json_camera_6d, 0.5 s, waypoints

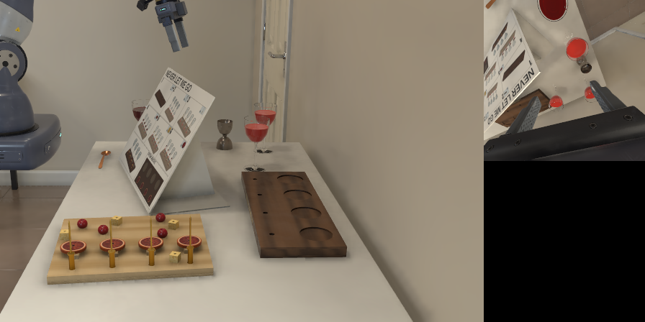R -175 -330 1668, 27 93 26, 15 -31 94, 88. Base. Camera 1348, 3 -95 -31
{"arm": {"position": [-0.175, -0.330, 1.668], "rotation": [-0.950, 0.215, 0.227, 0.154, -0.310, 0.938], "gripper": 0.088}, "base": [0.000, 0.000, 0.000]}

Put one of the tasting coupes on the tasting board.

{"arm": {"position": [-0.021, -0.214, 1.611], "rotation": [-0.881, 0.158, 0.446, 0.392, -0.284, 0.875], "gripper": 0.088}, "base": [0.000, 0.000, 0.000]}
